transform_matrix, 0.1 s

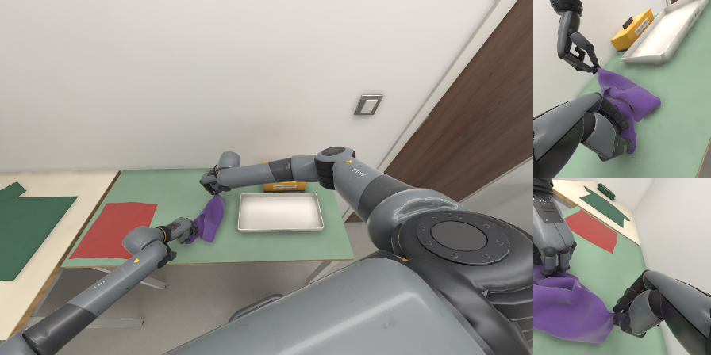R 621 25 91, -1 -1 -100, 64 77 -1, 0, tips 16 35 123, 24 50 125, 6 46 123, -14 43 56. L 490 164 18, 0 0 -100, -72 69 0, 14, tips 17 -32 124, 25 -62 125, 6 -62 125, -13 -40 67. Base. Camera 120 -28 738, 59 -23 -78, -36 -93 0
right matrix: -0.771 0.637 -0.007 0.621 0.637 0.771 -0.007 0.025 0.001 -0.010 -1.000 0.091; gripper: 0.000; thumb: 0.016 0.035 0.123; index: 0.024 0.050 0.125; middle: 0.006 0.046 0.123; ring: -0.014 0.043 0.056
left matrix: -0.693 -0.721 -0.001 0.490 -0.721 0.693 0.000 0.164 0.001 0.001 -1.000 0.018; gripper: 0.014; thumb: 0.017 -0.032 0.124; index: 0.025 -0.062 0.125; middle: 0.006 -0.062 0.125; ring: -0.013 -0.040 0.067
base: 0.000 0.000 0.000

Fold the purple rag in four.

right matrix: -0.770 0.638 -0.008 0.621 0.638 0.770 -0.007 0.025 0.002 -0.011 -1.000 0.091; thumb: 0.021 0.064 0.110; index: 0.023 0.033 0.117; middle: 0.006 0.036 0.116; ring: -0.013 0.043 0.056
left matrix: -0.754 -0.657 0.000 0.509 -0.657 0.754 0.000 0.182 0.000 0.001 -1.000 0.016; gripper: 0.015; thumb: 0.017 -0.031 0.124; index: 0.025 -0.062 0.124; middle: 0.006 -0.063 0.124
